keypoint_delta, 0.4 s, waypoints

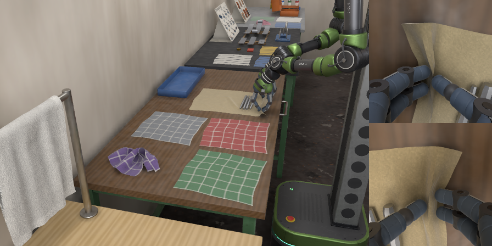R 409 729 1755, 0 100 0, 96 0 -29, 9, tips 0 -13 143, 12 13 145, -12 13 145. L 355 727 1595, 0 100 0, -96 0 29, 2, tips 0 10 145, 12 -9 146, -12 -9 146. Base. Camera 1585, -1 45 89, 100 3 0

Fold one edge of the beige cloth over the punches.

R500501500504500499495500502t500500500i500499501m500499500 L501502499504501499496500502t500495500i500507500m500507500 B500500500
